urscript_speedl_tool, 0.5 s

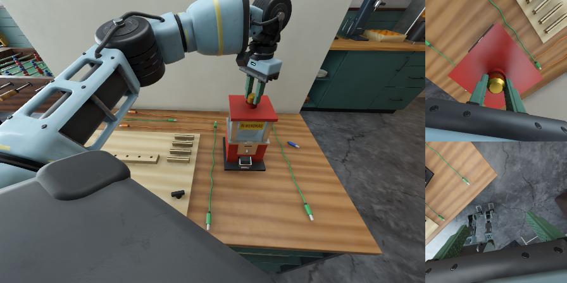R 393 115 18, -1 100 0, 85 1 -53, 110. L 129 254 454, 0 100 0, -54 0 84, 31. Base. Head 32 45. Camera 520, 0 71 70, 100 0 0

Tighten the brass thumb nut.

speedl(in_tool([0.000, 0.000, 0.000, 0.00, 0.00, 0.00]), a=5) # right
rq_move(0) # right
speedl(in_tool([0.000, 0.001, 0.000, 0.00, 0.00, 2.09]), a=5) # left
rq_move(255) # left
set_base([0.000, 0.000, 0.000])
set_head([0.00, 0.00])
